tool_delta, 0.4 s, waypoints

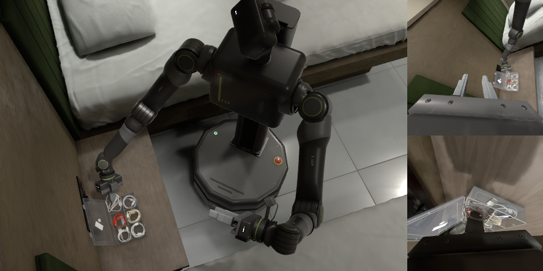R -391 1786 564, 11 74 -66, 72 40 57, 0. L 45 1153 336, -88 25 42, 42 82 39, 33. Camera 1843, 1 89 45, 100 -1 0

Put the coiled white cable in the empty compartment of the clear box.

R500500499500500500501 L482527509500500500500
